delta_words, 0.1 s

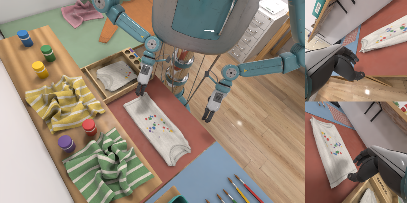R 39 763 527, -3 100 -8, -36 -9 -93, 40, tips 15 19 124, 21 74 125, 4 74 125. L 342 764 410, -2 100 -9, 35 9 93, 40, tips 15 -19 124, 21 -74 126, 4 -74 125. Base. Camera 866, 10 85 52, 99 -11 0

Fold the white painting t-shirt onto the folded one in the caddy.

R up 2 near 11 ccw 3 open 15t500491500i500510500m500510500 L left 8 up 2 away 1 tipaway 1 ccw 2 open 13t500508500i500491500m500491500 B500500500
